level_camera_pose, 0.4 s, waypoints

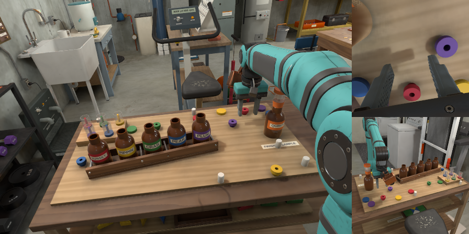R 239 482 713, 0 100 0, -100 0 -3, 49. Camera 553, -5 56 83, 100 8 0
R560621428500600500400500497049

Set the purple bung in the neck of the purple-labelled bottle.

R545621426500600500400500497049
